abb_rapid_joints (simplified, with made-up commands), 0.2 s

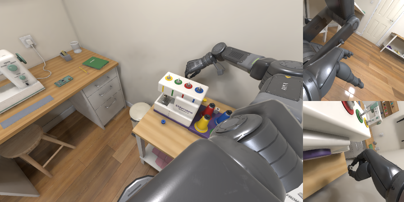R joints 27 86 -38 65 132 -59 -105, 407 -622 932, 30 -18 -94, 51 86 0, 6, tips 15 31 124, 16 59 125, 6 45 64, -10 41 57, -21 41 52. L joints -2 18 -26 31 41 -94 -107, -83 334 540, -77 44 -47, 51 86 -3, 96, tips 15 12 123, 21 -106 124, 4 -106 125, -13 -107 122, -28 -104 102. Torso joints 331. Base. Head -37 49. Camera 59 -50 1419, 51 -40 -76, -61 -80 1
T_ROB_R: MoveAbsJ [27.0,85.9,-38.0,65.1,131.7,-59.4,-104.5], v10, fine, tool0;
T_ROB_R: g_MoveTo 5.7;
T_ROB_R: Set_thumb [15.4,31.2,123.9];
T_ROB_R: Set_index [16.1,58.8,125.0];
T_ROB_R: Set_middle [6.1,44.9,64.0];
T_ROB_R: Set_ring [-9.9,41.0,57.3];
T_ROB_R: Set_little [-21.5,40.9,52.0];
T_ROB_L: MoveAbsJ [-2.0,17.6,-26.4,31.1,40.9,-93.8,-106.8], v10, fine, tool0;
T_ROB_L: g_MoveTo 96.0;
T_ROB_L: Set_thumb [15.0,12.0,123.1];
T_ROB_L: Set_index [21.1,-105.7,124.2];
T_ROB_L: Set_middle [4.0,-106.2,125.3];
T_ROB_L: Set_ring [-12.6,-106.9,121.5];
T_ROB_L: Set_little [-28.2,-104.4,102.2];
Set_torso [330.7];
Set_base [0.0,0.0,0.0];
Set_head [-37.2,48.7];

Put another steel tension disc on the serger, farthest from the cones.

T_ROB_R: MoveAbsJ [31.3,87.1,-35.0,68.7,128.2,-67.9,-103.3], v300, fine, tool0;
T_ROB_R: g_MoveTo 0.0;
T_ROB_R: Set_thumb [16.0,37.7,121.7];
T_ROB_R: Set_index [16.9,53.1,123.2];
T_ROB_R: Set_middle [6.0,44.2,64.2];
T_ROB_R: Set_ring [-10.5,41.4,56.9];
T_ROB_R: Set_little [-21.1,40.8,52.0];
Set_base [-0.2,-0.1,0.0];
